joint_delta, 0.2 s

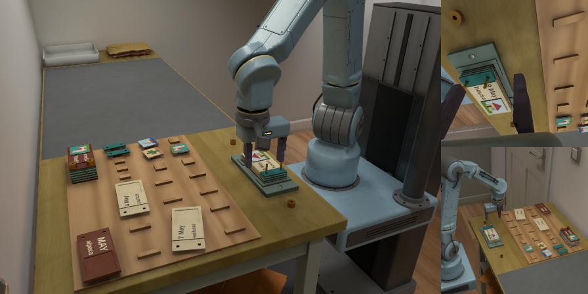R joints -34 8 -13 123 -13 57 97, 396 138 866, 1 0 -100, 100 -4 1, 65. Torso joints 334. Camera 714 749 1247, -34 -83 -45, -92 38 -1

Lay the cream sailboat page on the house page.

R507574499396508539508500
